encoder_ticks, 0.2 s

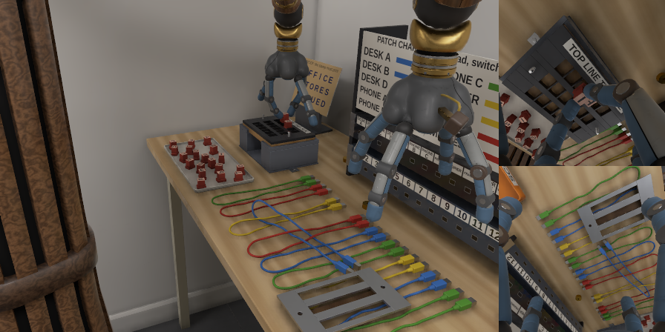R joints 100 91 -122 133 68 -66 -53, 359 -498 216, 0 0 -100, 0 100 0, 195, tips 0 -110 179, 109 0 179, 0 109 179, -109 0 179. L joints -52 84 121 85 -86 -59 131, 693 81 128, 0 0 -100, 97 -23 0, 15, tips 0 17 179, 137 0 165, 0 -17 179, -137 0 165. Torso joints 516. Camera -273 -792 550, 62 66 -42, 73 -69 0
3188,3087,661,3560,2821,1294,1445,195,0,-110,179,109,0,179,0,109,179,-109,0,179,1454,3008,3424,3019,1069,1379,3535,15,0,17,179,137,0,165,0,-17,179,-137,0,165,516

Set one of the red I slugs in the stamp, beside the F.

3188,3087,661,3560,2821,1294,1445,195,0,-110,179,109,0,179,0,109,179,-109,0,179,1459,3002,3422,3005,1061,1371,3528,0,0,15,178,138,0,164,0,-14,177,-137,0,164,516
